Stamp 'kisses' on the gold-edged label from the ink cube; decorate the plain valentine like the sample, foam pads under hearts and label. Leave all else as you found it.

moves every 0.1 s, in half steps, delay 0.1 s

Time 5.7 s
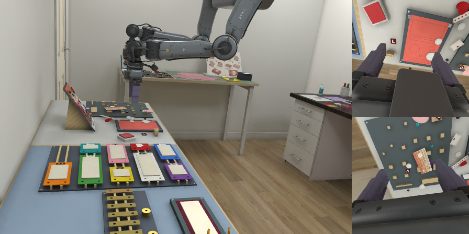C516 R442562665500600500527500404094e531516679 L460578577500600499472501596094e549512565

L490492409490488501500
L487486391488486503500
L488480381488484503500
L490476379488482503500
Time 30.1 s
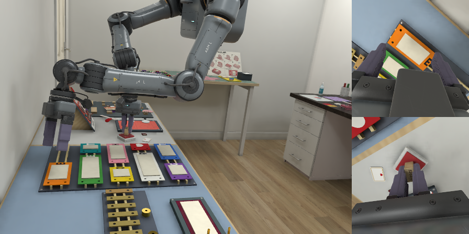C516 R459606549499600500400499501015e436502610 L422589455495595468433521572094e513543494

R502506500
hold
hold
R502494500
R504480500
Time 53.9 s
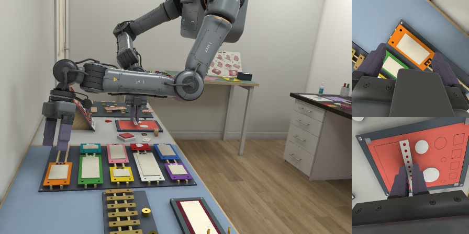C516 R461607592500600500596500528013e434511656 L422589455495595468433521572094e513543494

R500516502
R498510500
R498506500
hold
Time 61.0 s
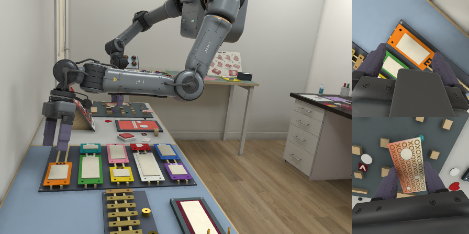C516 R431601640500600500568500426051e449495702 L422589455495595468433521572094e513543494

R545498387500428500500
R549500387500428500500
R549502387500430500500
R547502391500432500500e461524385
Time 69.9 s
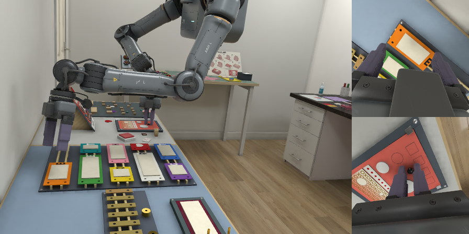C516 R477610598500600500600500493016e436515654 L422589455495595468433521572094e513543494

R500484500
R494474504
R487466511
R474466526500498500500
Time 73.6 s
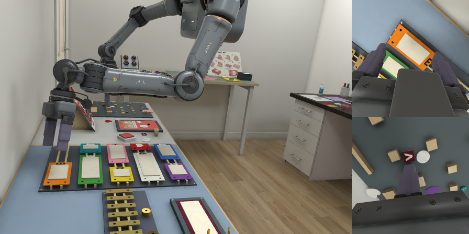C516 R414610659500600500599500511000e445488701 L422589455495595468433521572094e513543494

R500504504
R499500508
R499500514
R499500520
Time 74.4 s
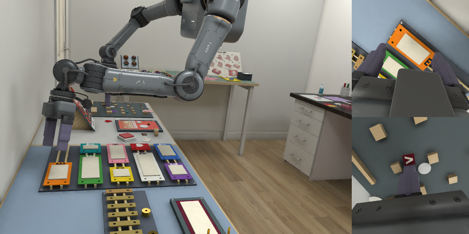C516 R413612665500600500599500511000e447488703 L422589455495595468433521572094e513543494

R499500510
R500496504
R500488500
R500478498
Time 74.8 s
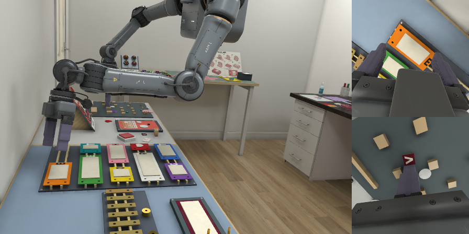C516 R413611667500600500599500511000e448487704 L423589455495595468433521572094e513543494

R500470496
R498470496
R500474498
R500484500
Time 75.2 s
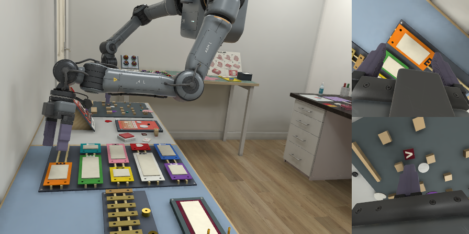C516 R413606666500600500599500511000e450485706 L422589455495595468433521572094e513543494

R500494500
hold
hold
R501494520500500500528
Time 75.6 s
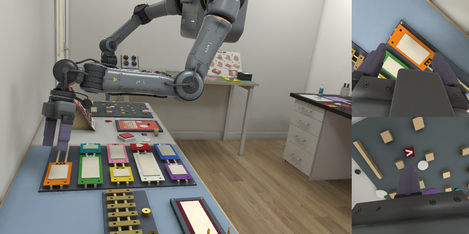C516 R413603666500600500599500511000e450484707 L422589455495595468433521572094e513543494

R499490540
R499496550
R497506546
R500506526
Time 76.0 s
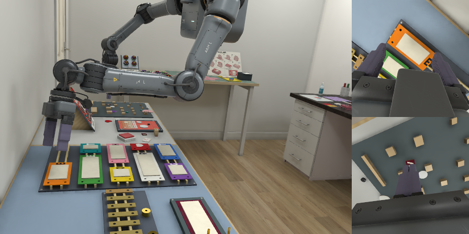C516 R413603675500600500599500511007e453482710 L422589455495595468433521572094e513543494

R499502508
hold
R500500500
hold
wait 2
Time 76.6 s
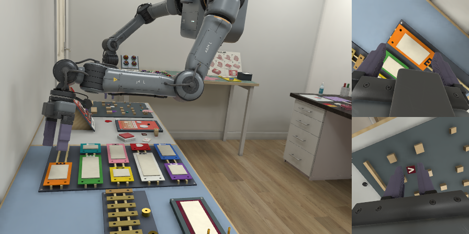C516 R413603677500600500599500511028e455482711 L422589455495595468433521572094e513543494

R500512500
R500526500
R500532500e487510487
R500530500e487510487
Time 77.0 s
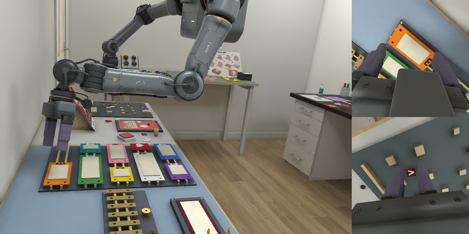C516 R413607677500600500599500511028e454484710 L422589455495595468433521572094e513543494

R498522500e493508491
R500514500
R500506500
R500502500
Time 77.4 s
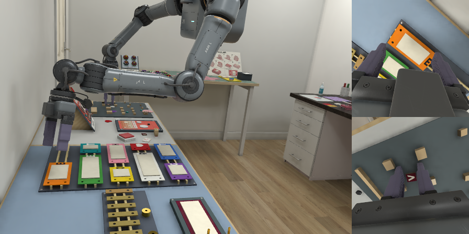C516 R413611677500600500599500511028e452485707 L422589455495595468433521572094e513543494

hold
hold
R500500500500500500487
hold
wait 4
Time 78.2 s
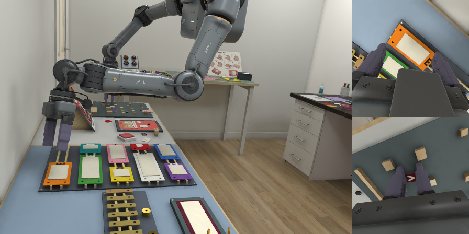C516 R413611677500600500599500511019e451486707 L422589455495595468433521572094e513543494

hold
R500500500500500500494
R500494500
R500484500
R500472500
R500464500
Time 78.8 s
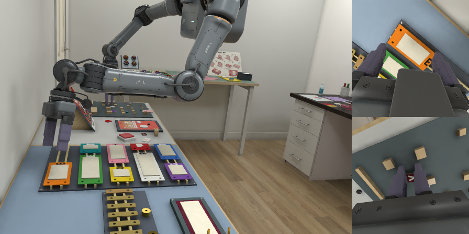C516 R413610677500600500599500511019e452485708 L422589455495595468433521572094e513543494

R504464496
R511468489
R526478474500498500500
R541490457
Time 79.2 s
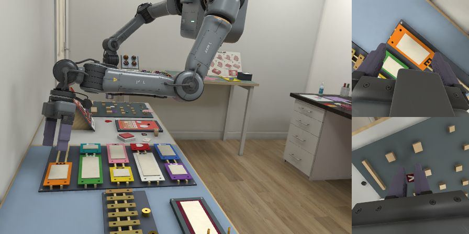C516 R414602676500600500599500511019e455481711 L422589455495595468433521572094e513543494

R556498439500496500500
R569500424500494500500
R578502417498494500500e483510483
R580502417498494498500
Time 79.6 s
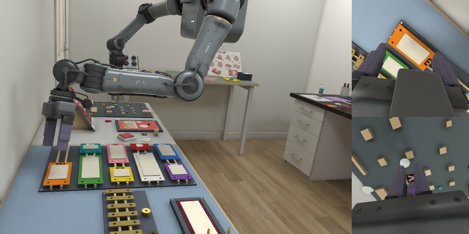C516 R426601663500600500599500514019e455482711 L422589455495595468433521572094e513543494

R577500419500494500500
R579500419500496500500
R582500417500496498500
R580500417500494498500e454536439
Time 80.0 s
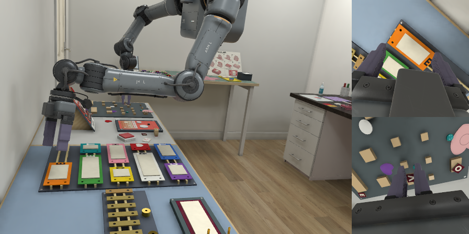C516 R443601645500600500598500518019e449487705 L422589455495595468433521572094e513543494

R578500417500494500500e453540429
R578500417500494500500e455548417
R580500417500494498500e458552403
R578500417500496500500e463554389
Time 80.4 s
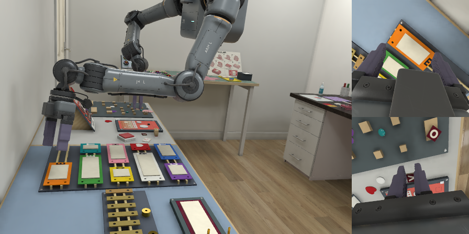C516 R461601626500600500597500523019e440496689 L422589455495595468433521572094e513543494

R573504423500496500500e475554388
R564512434500496500500e489552399
R547522451500496500500e501544424
R530530470e507534454
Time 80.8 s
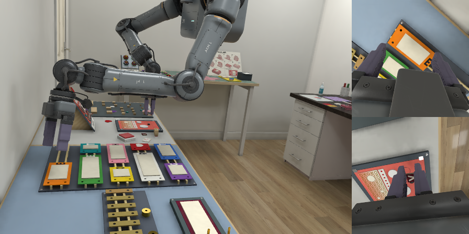C516 R477602609500600500597500526019e434508666 L422589454495595468433521572094e513543494

R515532485
R506528494
R500520500
R498512502
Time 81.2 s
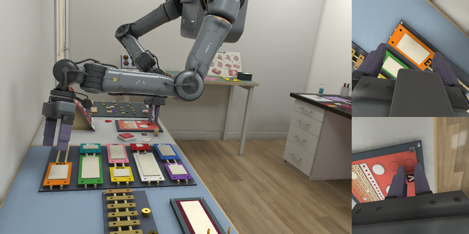C516 R481608605500600500596500527019e436514659 L422589455495595468433521572094e513543494

R498508502
hold
hold
hold
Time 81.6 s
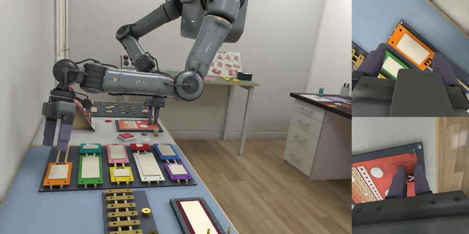C516 R481610605500600500596500527019e436515660 L422589455495595468433521572094e513543494

R500498500500500500510
hold
R500500498
hold
hold
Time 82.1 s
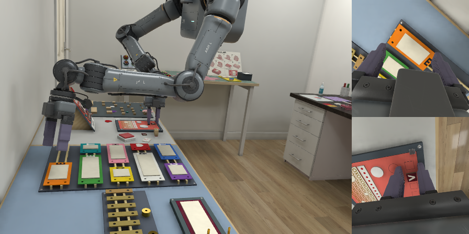C516 R481610605500600500596500527029e436515660 L422589455495595468433521572094e513543494

hold
R500494502
R500484502
R498474504500502500500
R495466512500506500500
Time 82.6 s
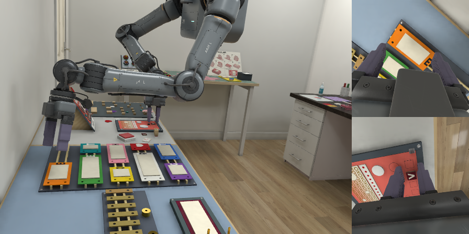C516 R481609605500600500596500527029e436514660 L422589455495595468433521572094e513543494

R490464527500516500500
R485470547500526500500
R478482565500536500500
R473492578500544500500e525460608
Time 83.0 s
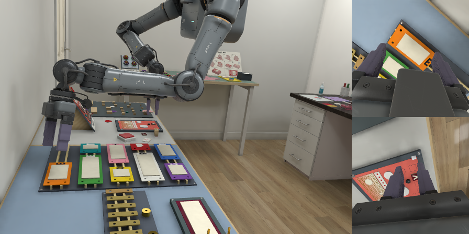C516 R479601613500600500599500512029e435509668 L422589455495595468433521572094e513543494

R470498586500548500500e539454617
R468500588500548500500e553452618
R471502582500544500500e557452604
R475502571500538500500
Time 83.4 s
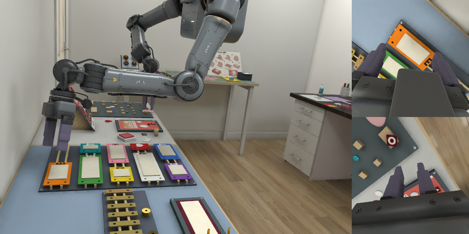C516 R473600630500600500598500480029e444500693 L422589455495595468433521572094e513543494

R483500551500530500500
R488500533500520500500
R493500518500510500500
hold
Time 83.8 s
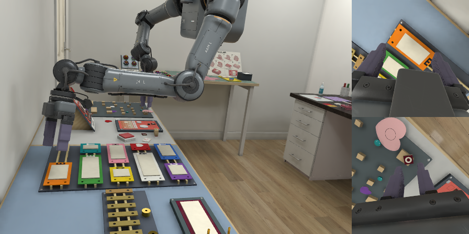C516 R468601642500600500591500458029e453493706 L423589455495595468433521572094e513543494

hold
hold
R502500500500494500500
R502500500500484500500
R502500500500470500500
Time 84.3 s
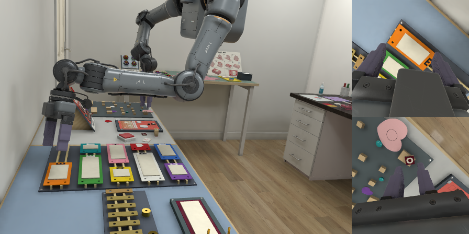C516 R468601642500600500590500457029e454492707 L422589455495595468433521572094e513543494

R502500500500458500500
R504500502500446500500
R504500502500436500500e494494498
R504500502500432500500
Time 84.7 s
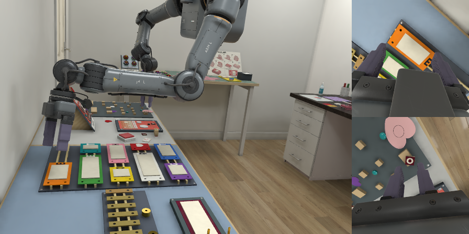C516 R469601643500600500599500488029e454492707 L422589455495595468433521572094e513543494

R502500500500430500500
R504500500500430500500
R504500500500432500500
R504500502500432500500e494494498
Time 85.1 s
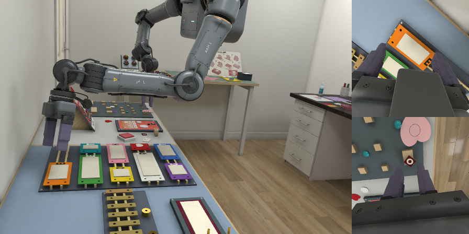C516 R470601643500600500592500540029e453491707 L422589455495595468433521572094e513543494

R504500502500432500500
R504500500500440500500
R504500500500452500500
R502500500500466500500e508504507
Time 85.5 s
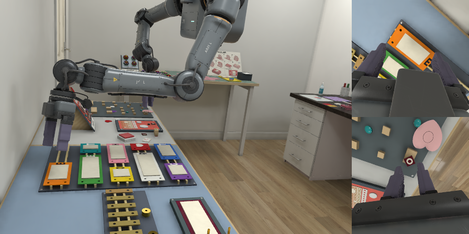C516 R470601643500600500561500579029e452490706 L422589455495595468433521572094e513543494

R502500500500480500500
R502500500500492500500
hold
hold
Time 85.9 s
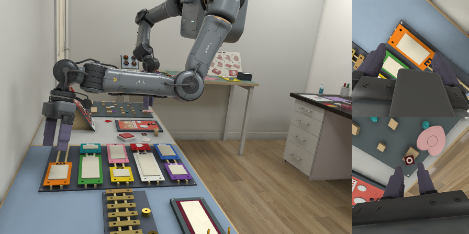C516 R471601643500600500546500589029e453491707 L423589455495595468433521572094e513543494

hold
R498514500
R498528500
R500532500
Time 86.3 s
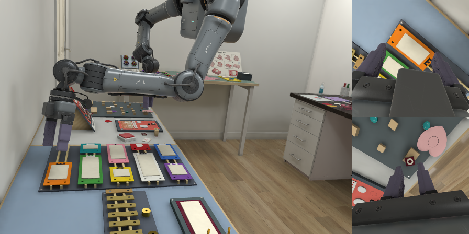C516 R471602643500600500547500589029e453492706 L422589455495595468433521572094e513543494

R502530500
R500522500
R500514502
hold
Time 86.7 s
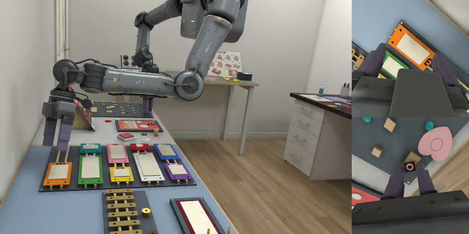C516 R471608643500600500547500588029e452495705 L422589455495595468433521572094e513543494

hold
hold
R500500500500500500486
hold
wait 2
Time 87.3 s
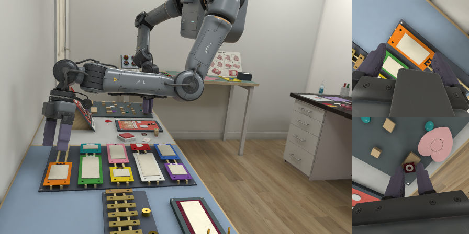C516 R471609643500600500546500589020e452495705 L422589455495595468433521572094e513543494

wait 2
R500494500500500500494
R500484500
R500474494500504500500
R503466482500508500500
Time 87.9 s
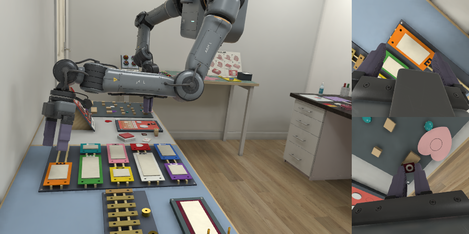C516 R471608643500600500546500589019e453494705 L422589455495595468433521572094e513543494

R510468463500516500500
R518480437500528500500
R524492413500540500500
R529500398500548500500e440566374
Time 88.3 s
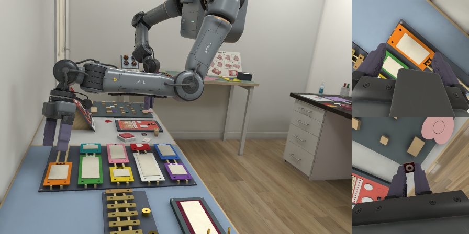C516 R473601635500600500558500582019e448497699 L422590455495595468433521572094e513543494

R531502388500552500500e447568354
R532500384500554500500e460558341
R533502390500552498500e465528335
R528510404500546498500e476508352
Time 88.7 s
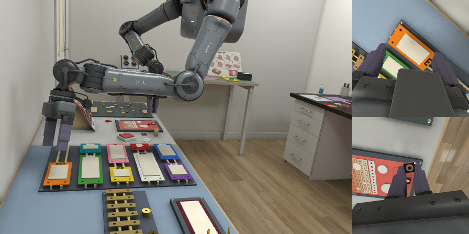C516 R479601611500600499584501554019e436511669 L422589455495595468433521572094e513543494

R519520425500536500500
R515530453500524500500
R510532477500514500500
R503528492
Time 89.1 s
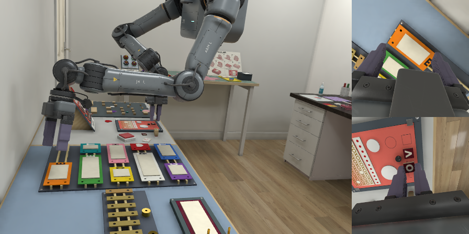C516 R484605594500600500595500530019e435515645 L422589454495595468433521572094e513543494

R500520498
R500514500
R500508500
hold
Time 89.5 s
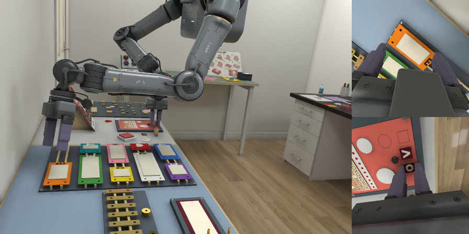C516 R485610593500600500596500527019e437518645 L422589455495595468433521572094e513543494

hold
R500500500500500500510
hold
hold
hold
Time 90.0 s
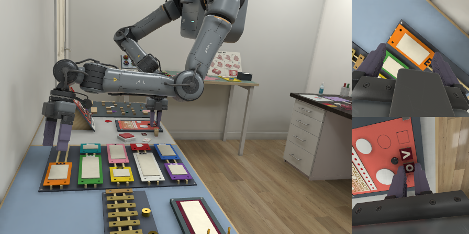C516 R485610593500600500596500527020e437518645 L422589455495595468433521572094e513543494

hold
R500492500
R500482500
R497472492
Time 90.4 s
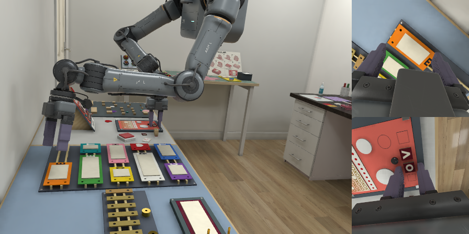C516 R485610593500600500596500527029e437518645 L423589455495595468433521572094e513543494

R493464478500498500500e482472465
R483466453500494500500e472450430
R473474428500490500500e476440410
R472490414500488500500e491460417
